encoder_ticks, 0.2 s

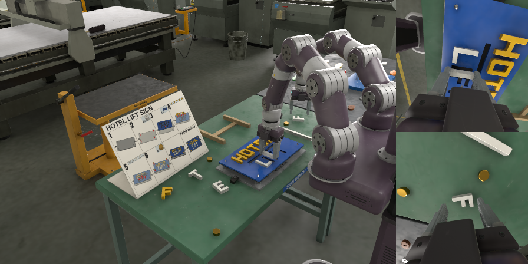R joints 29 47 22 70 0 41 -150, 485 -422 54, 0 -1 -100, 85 53 0, 72. L joints -28 25 30 102 0 22 117, 376 24 73, 0 0 -100, 100 0 0, 55. Torso joints 727. Base. Camera -268 1089 871, 61 -62 -49, -73 -68 -4
2374,2588,2298,2840,2044,2510,341,72,1735,2337,2394,3206,2050,2303,3381,55,727,0,0,2048

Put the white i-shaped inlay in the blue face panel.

2373,2586,2300,2842,2044,2509,342,72,1736,2336,2394,3207,2050,2303,3380,45,727,0,0,2048
